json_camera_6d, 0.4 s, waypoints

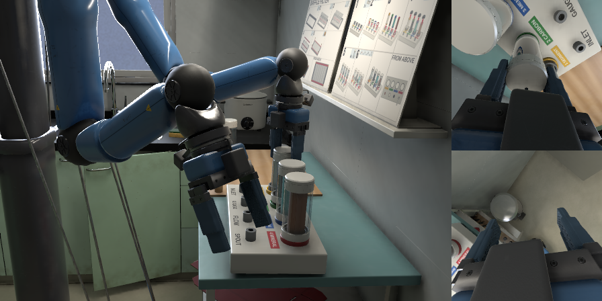R 23 118 604, 34 94 -3, -63 21 -75, 94. L 149 13 1018, -2 96 28, -61 -24 75, 59. Base. Camera 486, 2 -96 -28
{"right": {"position": [0.023, 0.118, 0.604], "rotation": [0.698, -0.279, -0.660, -0.628, 0.205, -0.751], "gripper": 0.094}, "left": {"position": [0.149, 0.013, 1.018], "rotation": [-0.790, 0.158, -0.593, -0.613, -0.238, 0.753], "gripper": 0.059}, "base": [0.000, 0.000, 0.000]}

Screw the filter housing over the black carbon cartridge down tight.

{"right": {"position": [0.023, 0.118, 0.604], "rotation": [0.697, -0.279, -0.660, -0.628, 0.206, -0.751], "gripper": 0.094}, "left": {"position": [0.148, 0.013, 1.018], "rotation": [-0.993, -0.055, 0.107, 0.118, -0.280, 0.953], "gripper": 0.074}, "base": [0.000, 0.000, 0.000]}
